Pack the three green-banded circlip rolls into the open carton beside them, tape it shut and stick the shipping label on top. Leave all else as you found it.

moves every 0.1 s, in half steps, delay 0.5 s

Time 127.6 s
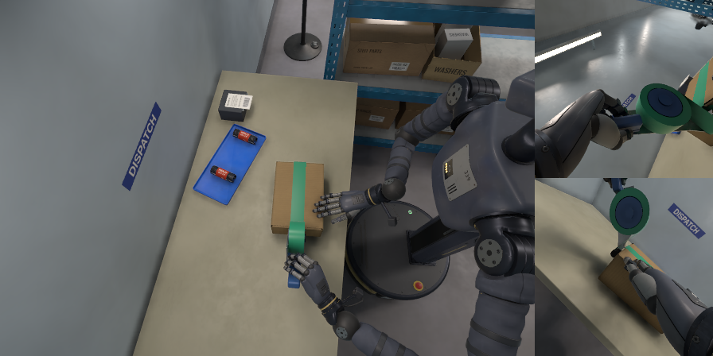C565 R554771339472596498404472491030t555604574i527643597m504654602r482645597l460623585e625758411 L508732291430546554506580440016t514471624i522442624m504439625r488445621l471441609e607711209

L501484529481508507500
L502480535476510510500
Ri499500500 L504480538472512510500m500509496r500504499l500501500
Rm503488512 L504476529470514511500
L500456496478510509500
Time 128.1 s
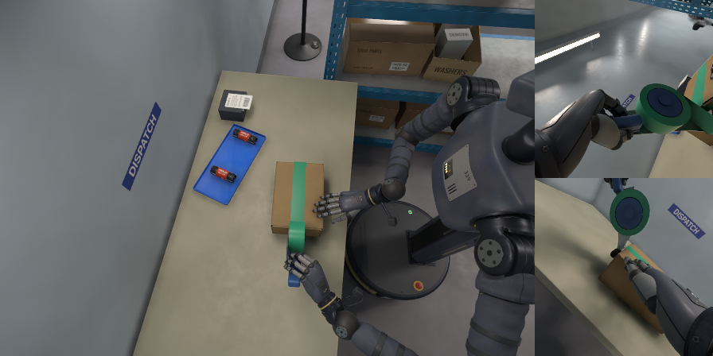C565 R554771339472596498404472491030t555604574i527643597m504653602r482645597l460623585e625758411 L508731292430546554504578438016t514472624i520441624m504439625r487445621l471442609e606710209

L496434457488504504500r501501499l500499500
Rm502487512 L494422436504500500500t507465484i500519492m501510496r501500500l502498500
R502508499 L493420434515500499500
R503494501 L493436447517500498500r500503498l499500500
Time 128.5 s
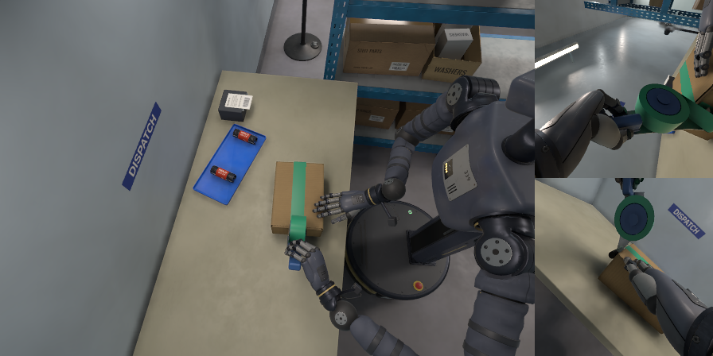C565 R554771339472596498404472491030t555604574i527644597m504653602r482645597l460623585e625758411 L509728299430552549493563423016t515471624i520441624m504439625r487445621l471442609e601704208

R504478503 L493456465514500497500l499502500
R505470504i501500500m502488511 L497474481511500499500
R505468504m501494506 L500486491
R504476503m500496504 Lr501503499l501499500
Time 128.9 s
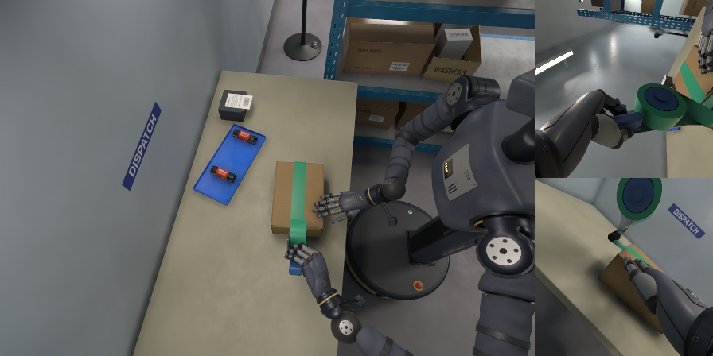C565 R554771339472596498404472491030t555604574i526644597m504653602r482645597l460623585e625758411 L509714290430553548489558420016t517470624i522439625m505439625r488445621l472441609e602692205

R501486502m499507494
Rm498511489
Rm498511489
Ll501501499
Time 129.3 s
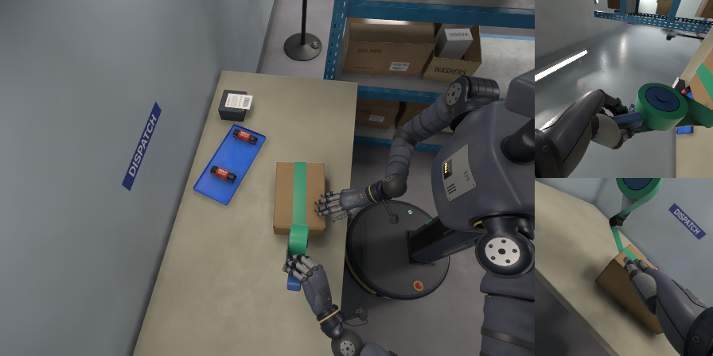C565 R555766339475597498404475490024t555604574i527644597m506642613r482645597l460623585e623758410 L507706283431549553489565425016t517470624i523439625m505438625r487445620l471443609e605688203

hold
hold
hold
L503496501
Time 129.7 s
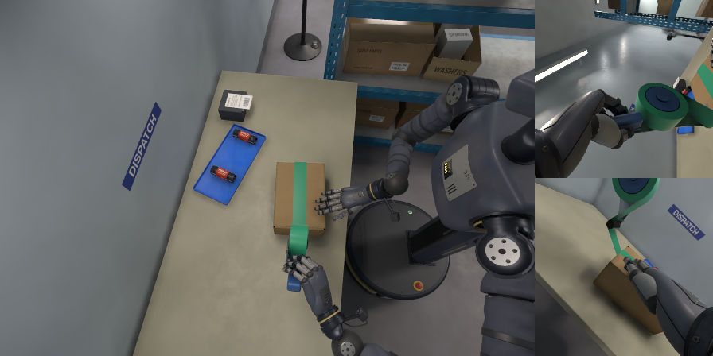C565 R555764340476597498404476490028t555604574i527644597m505650606r482645597l460623585e622758409 L507706283431549553489565425016t517470624i523439625m505438625r488445621l472442609e605688203

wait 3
R500516500 L502514495508500498500t505465485i497520491r500504498
R500534500 L505534488517498498500
R500538500 L507556483525496496500
R500532500 L506568477529496496500
R500522500 L505578475534496496500e496540509
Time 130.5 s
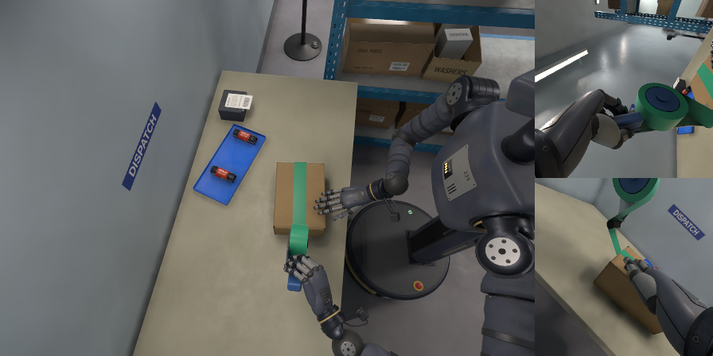C565 R555764340476597498403476490030t555604574i527644597m504653602r482645597l460623585e622758409 L508705283431549553489565425016t517470624i523439625m505438625r488445621l473442608e606688203

R502514499 L505580475535494498500
Rm500497504 L502580478532494497500
Ri500498502 L503576485529496496500
R501508502m501496505r500498503 L504562498523498497500
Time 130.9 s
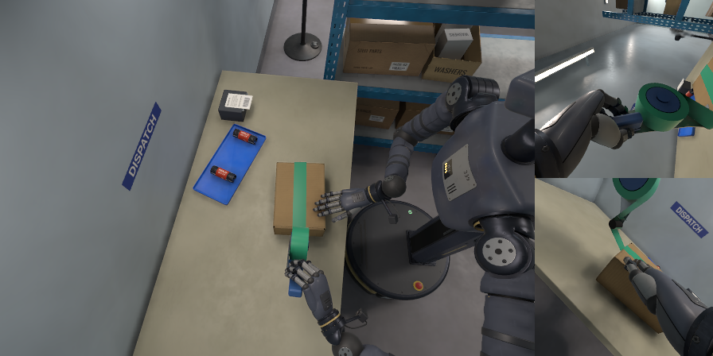C565 R555770340476597498403476490030t555604574i527644597m504653602r482645597l460623585e624758411 L508712281431545556491572432016t516470624i524440625m505439625r487446620l473442608e606691203

Ri499498503 L503546510516500496500
L502524517513496491500t507463484l501501500
Ri499497503m501495505r500499502 L501506520512490485500
Ri500498502m501495506 L501496520510490484500
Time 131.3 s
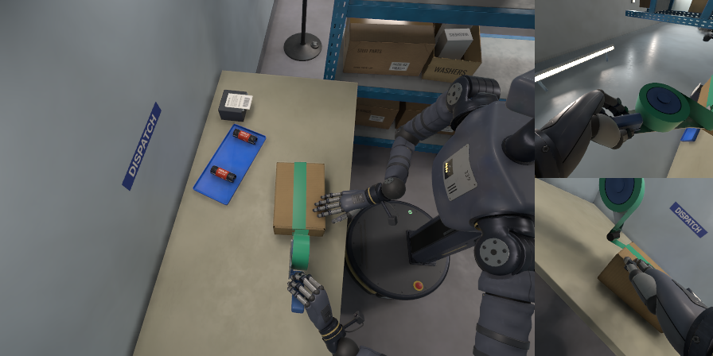C565 R555772339474596498404474490032t555604574i527645595m504656599r482646596l460623585e625758412 L509729276429532563495587450016t516471624i524441624m505439625r487446620l473442608e605701206

Ri500498503m501494507 L501494515509492486500
Ri500497503r501497503 L501496511506494490500
Rm500493507r500498502 L500498509505496493500
Ri499497503m500493507r500497503 Lt509463483
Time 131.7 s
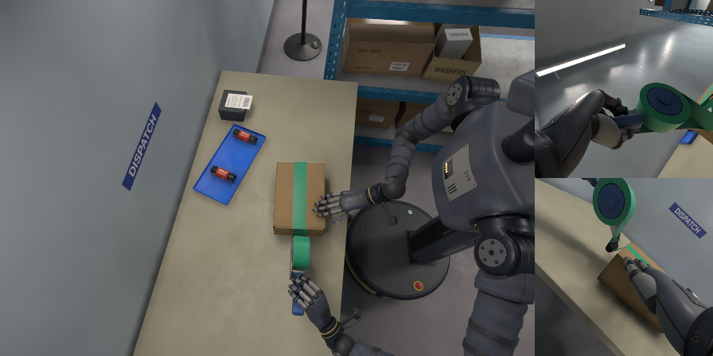C565 R555772339473596498404473490032t555604574i527645596m504656599r482646596l460623585e626758412 L510740277429526565499593462016t515471625i523441624m505439625r487446620l473442609e604710210

Rm500493507r500499500
Rr500499500 Lt511462483i497516493
Rm500493507r500499500
Rm500493508r500499499 L501498502504500500500
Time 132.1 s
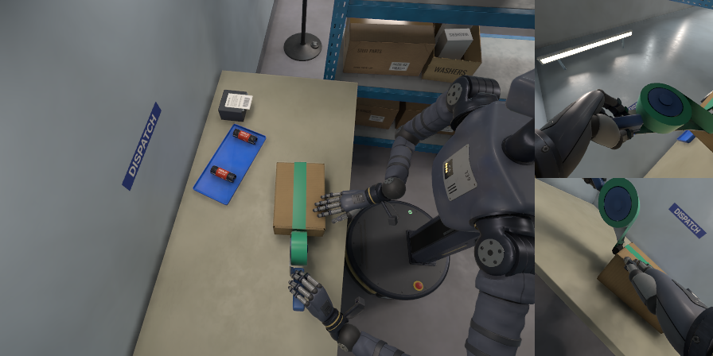C565 R555771339473596498404473490031t555604574i527644596m504655600r482645597l460623585e625758412 L510740280428530562511594467016t514472625i523442624m505439625r487445620l473441609e606710209

Rr500500499 L501500502508500498500
Rm501493508r500500497 L499504503511498499500
Ri500499502r500501496 L499506503512498501500t512461482l500502500
Rr500502495 L499504503511500499500
Ri500499501r501500499
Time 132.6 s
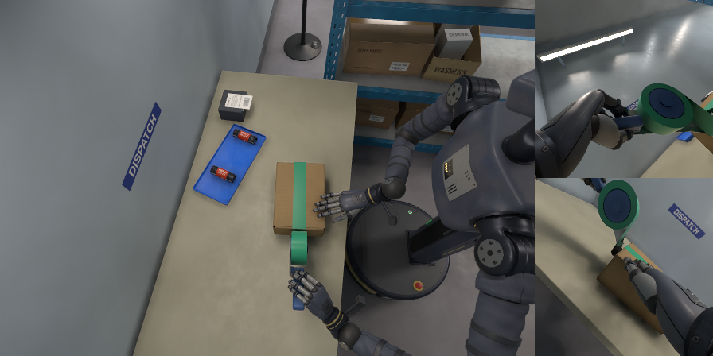C565 R554771339472596498404472490030t555604574i527643597m504654601r482644599l460623585e625758412 L510740280428531562512594468016t514472625i523443624m505439625r487446620l473441609e606710209

Ri500496504r500501501
Ri500494505m502492509
Ri501499500m502492509r500499503 Lt514460481i497514493r501503499l500503499
Ri501500499m502492508 L499498507504500500500
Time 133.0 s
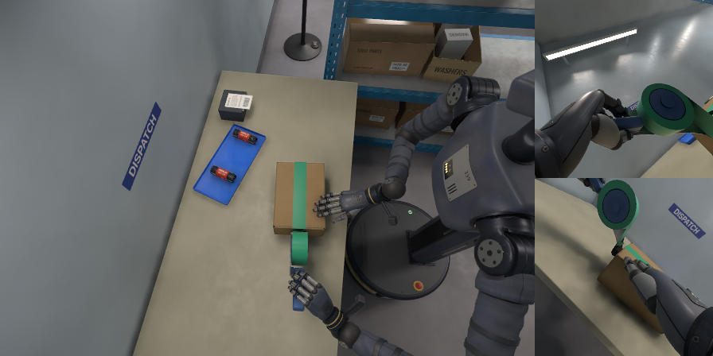C565 R554771339473596498404472491030t555604574i526644597m504654601r482645596l460623585e625758412 L510741280427528563513595472016t513473625i522444624m505440625r487446620l473440609e606712210

Ri501500498 L499490512498500501500
Ri501500498 L500482518490502503500i500512495
Ri501500498 L500472525481502503500
Ri501500498 L501466531475502504500
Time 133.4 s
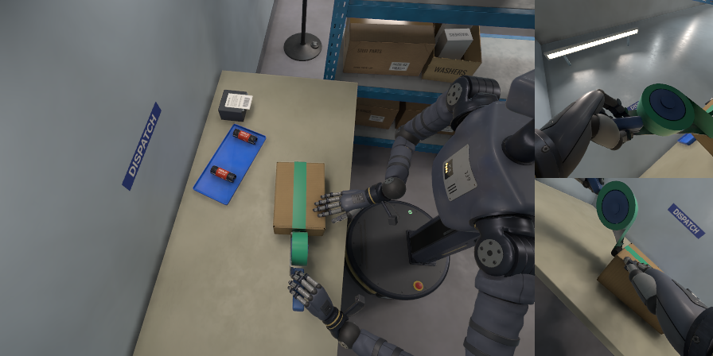C565 R554771339472596497404472491029t555604574i526642599m504654602r482647595l460623585e626758412 L510741280427528563513595473016t513473625i522444624m505440625r487446620l472440609e606712210

Ri501500497r500501499 L502462535470502507500
Ri501501496m503492508r500500499 L503464537467504506500
Ri501499498 L502468544469504505500t514461482i500514494m499509496l500502500
Ri501503495r500501499 L504472547469504505500
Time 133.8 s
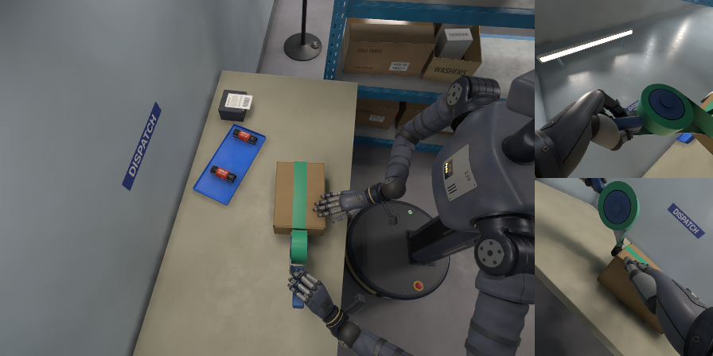C565 R554771339472596497404472491029t555604574i526643598m504654602r482645597l460623585e626758412 L510739282428532561511593466016t513473624i520443624m505440625r488445620l472441609e606711209

Ri500501500r500499501 L504474547469506505500
Ri500501501m503490510 L503474546471506506500t512461482i499516493l500501500
Rm503490511 L501480538478504505500
Ri499498503 L500484527486502503500
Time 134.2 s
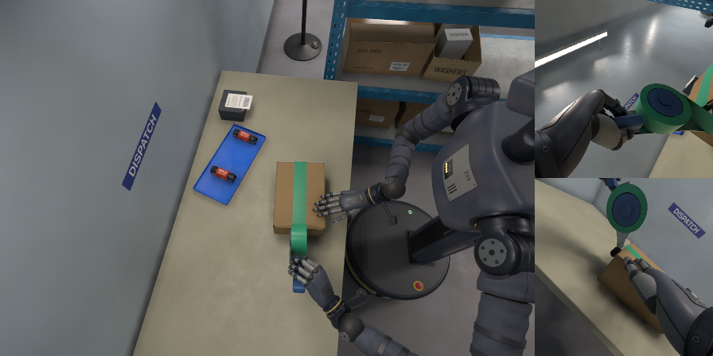C565 R554771340473596498404472491030t555604574i527643595m504654600r483646596l460623585e626758412 L510732289427544553506581442016t515472624i520442624m505440625r488445620l472442609e606704206

Rm502489511r500499502 L500488518492502502500
L500488513494502501500
L499484494498502501500
Ri500499501r499500500 L497474472501504502500
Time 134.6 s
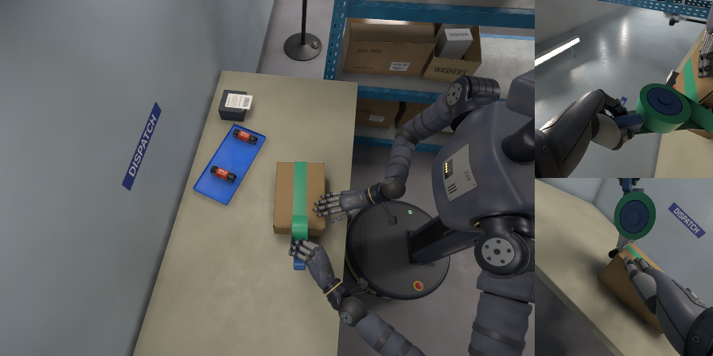C565 R554771340473596498404473491031t555604574i527645594m504654600r483646596l460623585e626758412 L511727299427553544501564423016t516472624i521442624m504440625r488446620l472442609e602699206

Rm502489511 L495458451504506503500
Ri500499502 L494444436506508503500t508464483i498519492r500502499l501499500
L494438433512506501500t505466484i498522490r500501500
Rr500499501 L495436442517502498500
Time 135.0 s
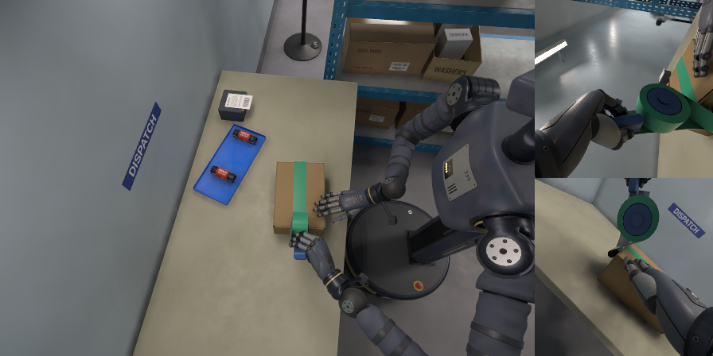C565 R554771340473596498404472491030t555604574i527644596m504654601r483646597l460623585e626758412 L512725302427555540498557418016t516472624i521441624m504440625r488446620l472442609e598696207

Ri500499501m503489512r500499500 L496448457517500498500t504467485i501522491r500499500l500501500
Ri500500499r500501499 L497464472513500500500
Ri501500500r500499500 L496480484509500500500t503467485m501510495
Ri500499501m503490510 L496490493i498522490r501502499
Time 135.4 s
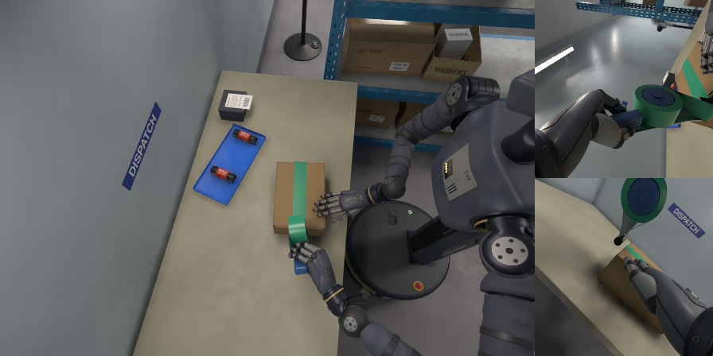C565 R554771340472596498404472491030t555604574i527644597m504654601r482646597l460623585e626758412 L511715291428553544493559419015t521468623i520437625m504439625r488447620l473442609e603687204

Ri500499501
Rr501499501
Rm503489511r500500501 L500498500
Lt503466484i498521491r500503499
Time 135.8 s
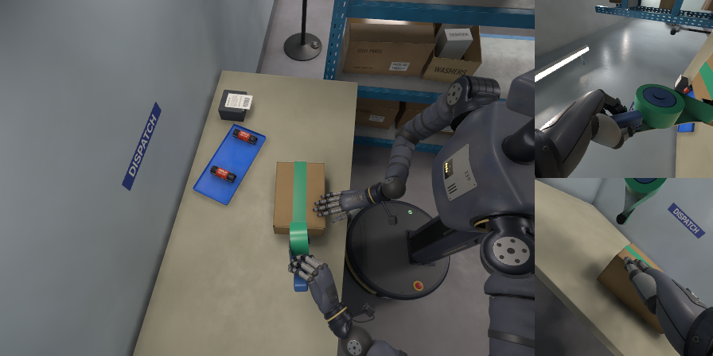C565 R554771340472596497404472491030t555604574i527644596m504654601r482646596l460623585e626758412 L510705283428549550493566426015t520469624i523438625m504439625r488445621l473443609e608683202

R504508498
R503490501 L500498500
R502468504
R488444511500498500500m502490509 Lr500501499l501500500
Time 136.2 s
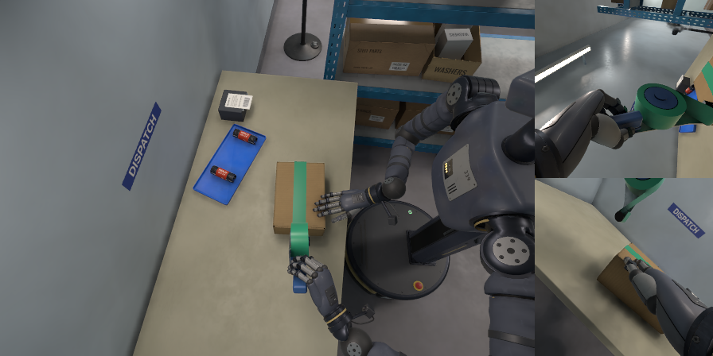C565 R554771340472596497404472491030t555604574i527643597m504654601r482645597l460623585e626758412 L510705283428548550493567426015t519469624i522439625m505439625r488445621l473443609e608683202

R469428518500498509500m500495503
R451426523500500513500i500501500m498506494 Lt502466484r501502499
R445432524498500514500m498509491 Lt502466485r501504499
R456448519498500513500m498509492
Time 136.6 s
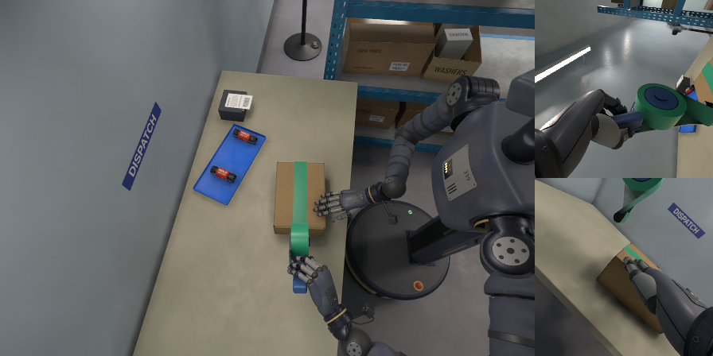C565 R554769340474596498404474491028t555604574i527643597m506650606r482645598l460623585e625758412 L510705282428549550493567426015t518469624i522439625m505439625r488446621l473443609e608683202

R471466513498500510500i500501499m499505495
R483480507499500507500i500501498 Lr500501499l500501499
R493490504
hold
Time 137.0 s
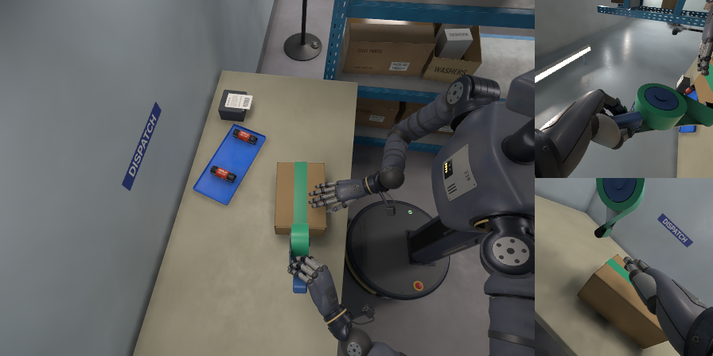C565 R546754344467594497406467490027t555604574i527644597m506647609r482645598l460623585e617756412 L510705282428548550493567426015t517470624i522439625m505439625r488445621l473442609e608683202

Ri500501498 Li498519492r500504498
Ri500501498
hold
B501500501
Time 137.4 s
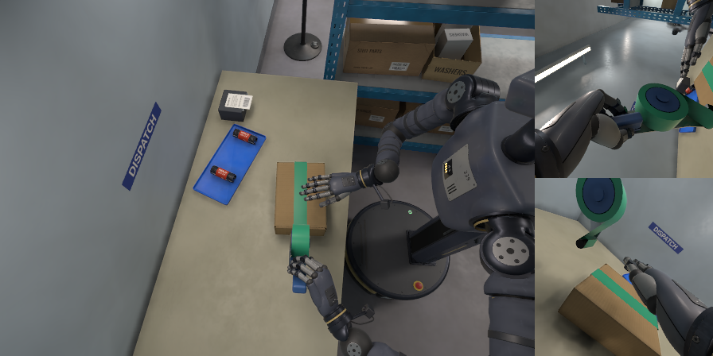C565 R540748346461592496408461490030t555604574i527644597m505653602r482645598l460623585e612754413 L510705282428548550493567426016t516470624i522440625m505439625r488445621l473442609e608683202

B510500511
B525501527
R495502498 B539502544
L490504494 B547502552
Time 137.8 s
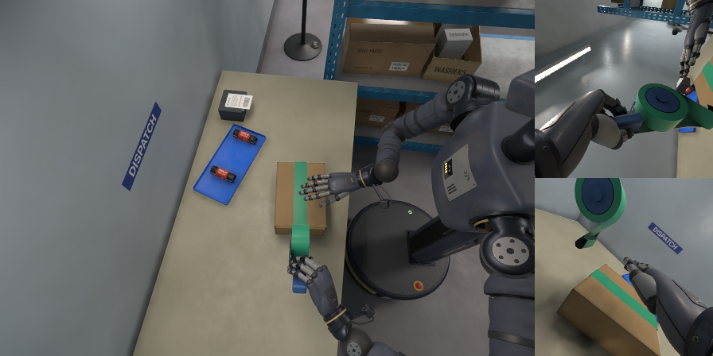C565 R540748346461592496408461490029t555604574i527641600m505653602r482645598l460623585e612754413 L510705282428549550493567426016t516470624i521440625m505439625r488445620l473443608e608683202

B548502551
B541502544
L508494503l499500500 B526501530
L509494504 B511500509
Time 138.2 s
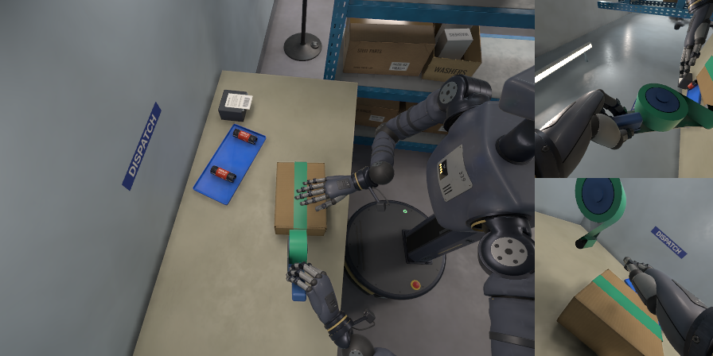C565 R534747341461592494409460485029t555604574i527641600m505653602r482645598l460623585e604754412 L507704276425548546497567426016t516470624i521440625m505439625r488445620l473443608e609683201

L508492507 B508500488
L506492508 B517500472
R496502505 B530499457
L483506502 B541498444
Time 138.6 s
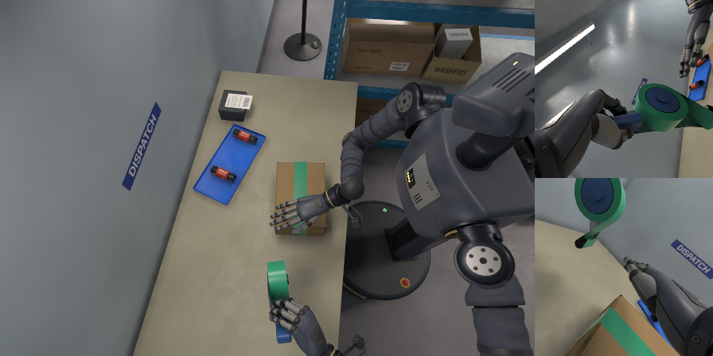C565 R513748323463592489412461472029t555604574i527641600m505653602r482645598l460623585e573754404 L496705255420549535509567426016t516470624i521440625m505439625r488445620l473443608e610683196

R490506503 B548497436
B551497433
B550497433
L506494503 B547497436
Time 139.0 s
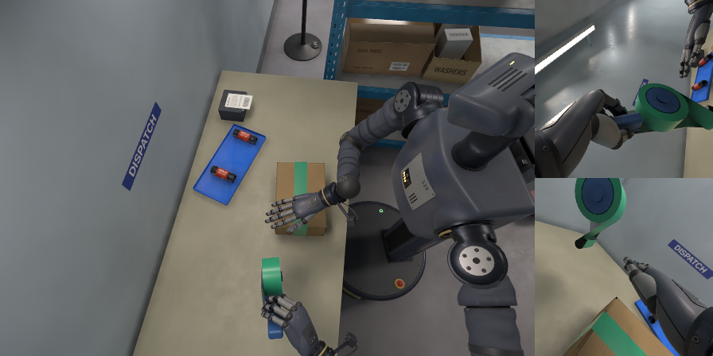C565 R509747328461592490411460476029t555604574i527641600m505653602r482645598l460623585e568754405 L490704261421548538505567426016t516470624i521440625m505439625r488445620l472442608e601683196

R503498501 Lt504464484i499518492l501501500 B541498444
B533498456
B522499470
L509494495 B511500487
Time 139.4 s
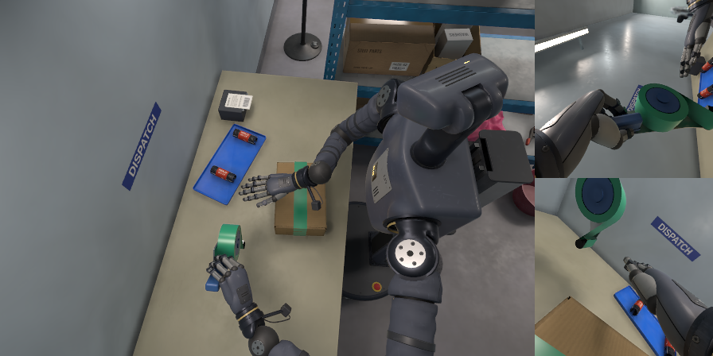C565 R487748351461592498408461494029t555604574i527641600m505653602r482645598l460623585e562754414 L454705289431549553491567426016t515470624i521440625m505439625r488445620l472442608e555683202

R506494495 L511492490
hold
hold
R499502503
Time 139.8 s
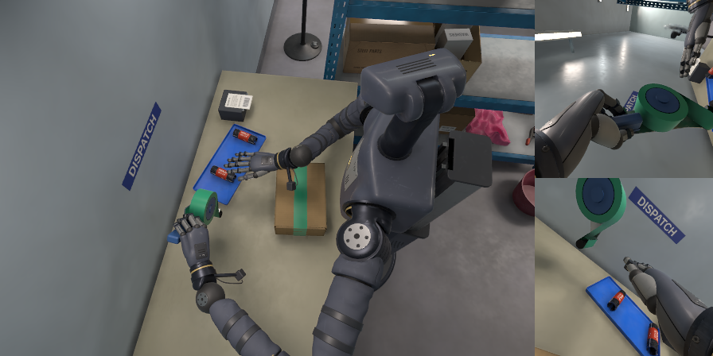C565 R474748372462592504408461509029t555604574i527641600m505653602r482645598l460623585e559754423 L431705316440549563479567429016t515470624i520440625m505439625r487445620l472443609e515683216

L498500505
hold
hold
hold
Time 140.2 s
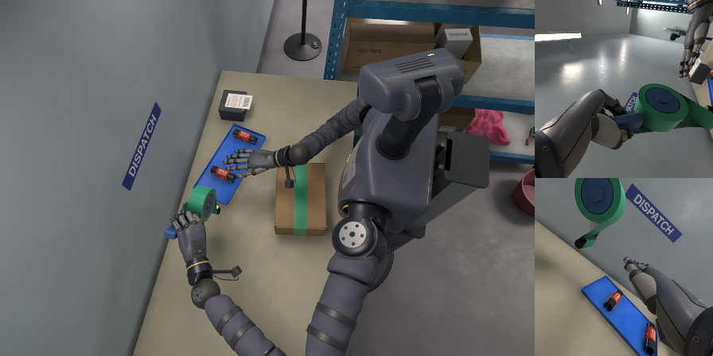C565 R474747373461592505408461510029t555604574i527641600m505653602r482645598l460623585e557754424 L431705317440548564478567429016t515470624i520440625m505439625r487445620l472443609e510683218

hold
L499508494500498491500
L498518488498498483500
L495528478498496474500
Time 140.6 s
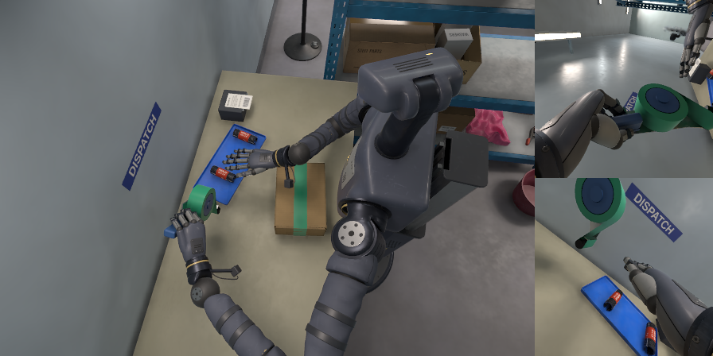C565 R473748373461592505408461510029t555604574i527641600m505653602r482645598l460623585e558754424 L431705318440549564478567429016t515470624i520440625m505439625r487445620l472443609e510683218

L492538472497494468500
L491542471495494464500
L491544471494494463500t503464484r501503499l499501500
L491544471494494463500
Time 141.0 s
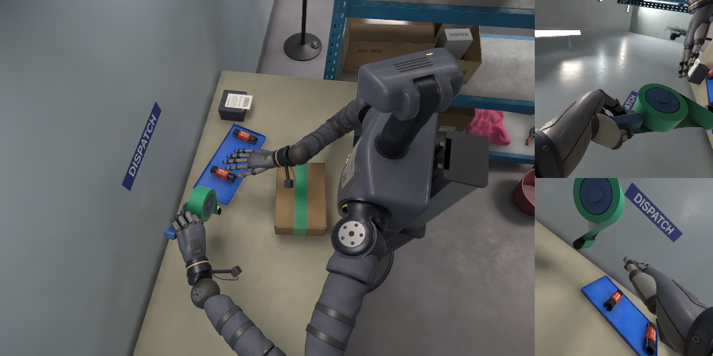C565 R473748374461592505408461510029t555604574i527641600m505653602r482645598l460623585e558754424 L430707317442552563481567428016t515470624i520440625m505439625r487445620l472443609e510683218

L489544470494494463500
L489544470496494462500l500499500
L491546471496494462500
L491544471494494463500
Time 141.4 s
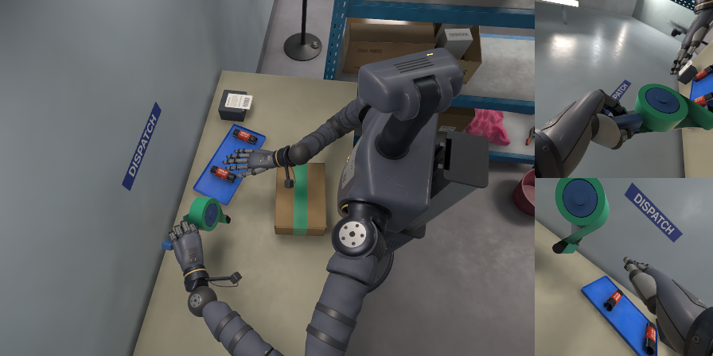C565 R473748373461592505408461510029t555604574i527641600m505653602r482645598l460623585e558754424 L429716311454567559500566425016t515470624i520440625m505439625r487445620l472443609e511682218

L490544472494494463500
L489544470494494463500i500518493l501501500
L489546470494494463500
L489546470494494463500
